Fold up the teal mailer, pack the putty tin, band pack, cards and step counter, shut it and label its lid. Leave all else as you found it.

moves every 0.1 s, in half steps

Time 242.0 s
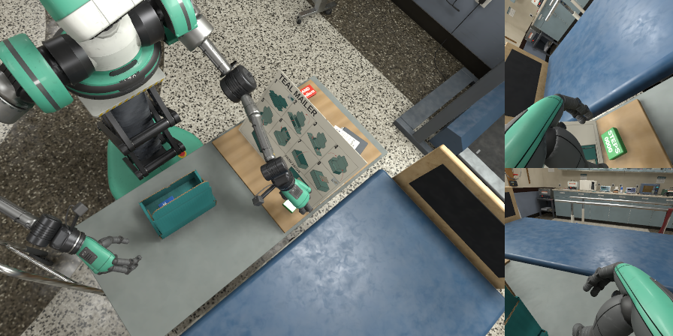C568 R441742278554581524557486419049t515515624i524579626m507579625r490540566l479540559e329714330 L566761323513597518421500561069t515495624i524412626m506411626r490459566l479461560e514723411

L504526505500508500500
L508554507500514500500
L508566507500512500500
L505560504499506498500
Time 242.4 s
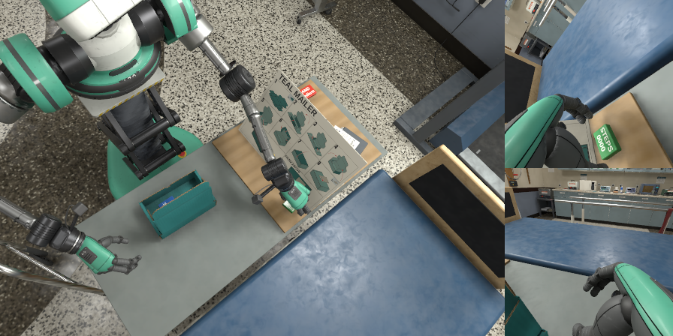C568 R441742278554581524557486419049t515515624i524579626m507579626r490540566l479540559e329714330 L567770324514597517426499567069t515495624i524412626m506411626r490459566l479461560e513725413

L501546502
L498530501500502500500
L500512500
hold
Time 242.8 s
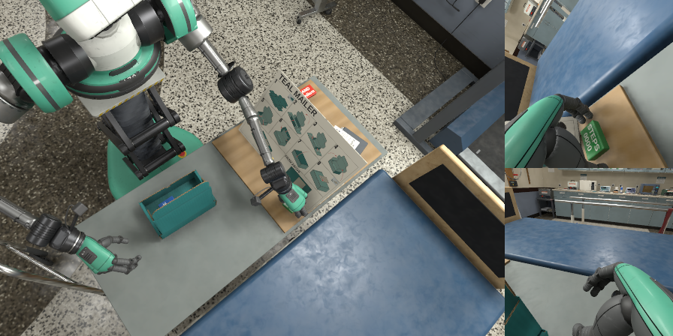C568 R441742278554581524557486419049t515515624i524579626m507579625r490540566l479540559e329714330 L567778324515597517427500568069t515495624i524412626m506411626r490459566l479461560e512727413

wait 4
L501500502
hold
hold
hold
Lt500495500i500504500m500505500
hold
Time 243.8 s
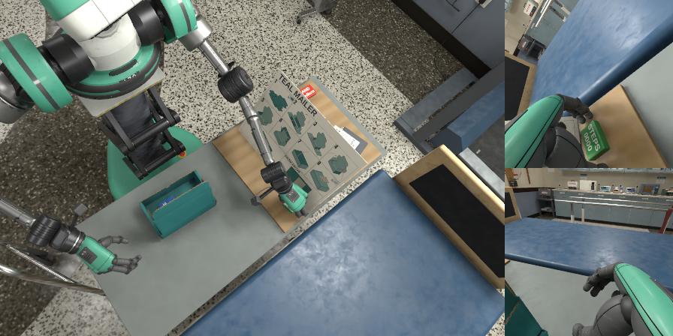C568 R441742278554581524557486419049t515515624i524579626m507579625r490540566l479540559e329714330 L567778325515597517427500568067t516494624i524412626m506412626r490459566l479461560e512727413

Li500504500m500505500
Lt499496500i500505500m500505500
Lt499496500m500505500
Lt500496500i500505500m500505500
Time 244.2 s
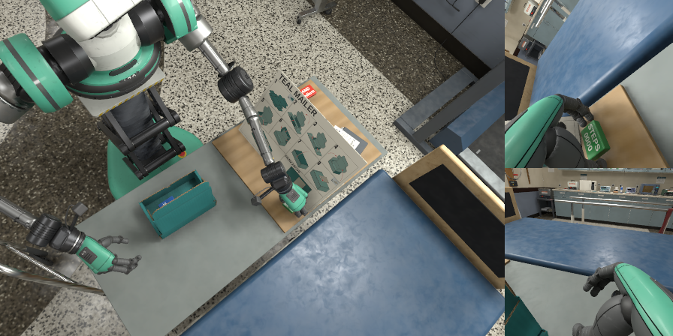C568 R441742278554581524557486419049t515515624i524579626m507579625r490540566l479540559e329714330 L567777325515597517427500568056t515489624i524416626m506419626r490459566l479461560e512727413

Lt500496500i500505500m500505500
Lt500496500i500505500m500506500
Lt500496500i500505500m500506500
Lt500496500i500505500m500506500
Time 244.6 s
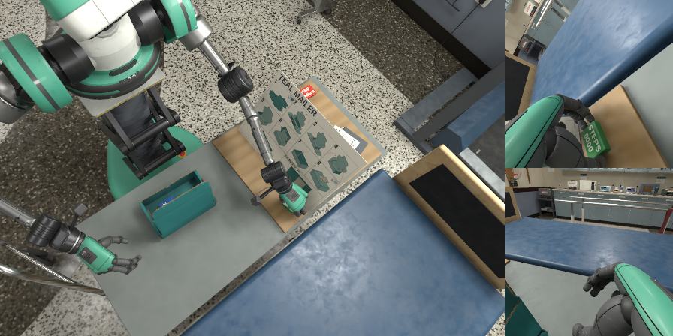C568 R441742278554581524557486419049t515515624i524579626m507579625r490540566l479540559e329714330 L567777325515597517427500568048t515485625i524420626m506425626r490459566l479461560e512727413

Lt500501500i500505500m500500499
Li500506500
Li500506500
Li500506500
